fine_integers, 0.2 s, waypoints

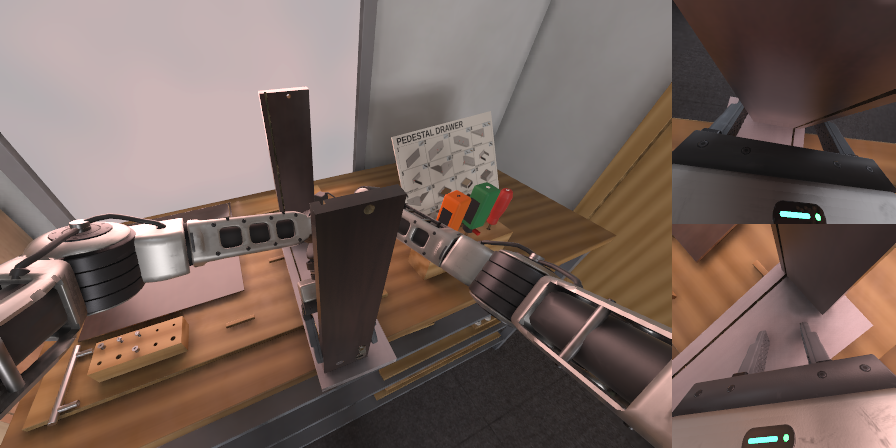R 579 -12 51, 16 54 -83, 97 -25 3, 44. L 312 -45 98, -67 -16 -73, -23 97 0, 87. Base. Camera 117 -9 541, 75 -7 -66, -10 -99 0
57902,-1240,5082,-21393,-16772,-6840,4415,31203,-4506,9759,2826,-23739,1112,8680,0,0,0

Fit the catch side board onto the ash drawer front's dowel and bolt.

57837,-1232,3494,-21419,-16682,-6374,4432,31633,-4107,8319,2794,-23886,1042,6584,-9,-7,-3
